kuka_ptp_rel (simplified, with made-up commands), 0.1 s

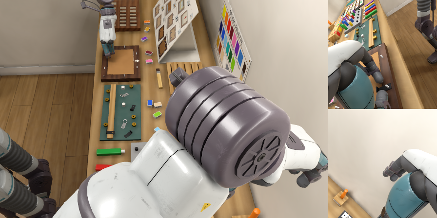R joints 26 75 20 111 76 -95 15, 518 -570 540, 0 0 -100, 100 0 0, 119, tips 21 -14 152, 30 130 154, 6 130 155. L joints 55 72 -79 95 -60 57 84, 467 395 25, 0 -5 -100, 13 99 -5, 8, tips 24 -37 134, 26 -75 136, 9 -55 81. Torso joints 565. Base. Camera 285 -734 988, 25 60 -76, 94 -34 4

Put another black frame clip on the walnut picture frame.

R: PTP_REL {A1 0.03, A2 0.03, A3 -0.07, A4 -0.02, A5 0.01, A6 0.04, A7 0.01}
L: PTP_REL {A1 0.36, A2 0.00, A3 0.19, A4 0.06, A5 -0.05, A6 0.42, A7 0.40}
L: GRIP(5.4)
L: SET_thumb({thumb_x 0.0, thumb_y -1.6, thumb_z -0.8})
L: SET_middle({middle_x 0.0, middle_y 0.0, middle_z 4.0})
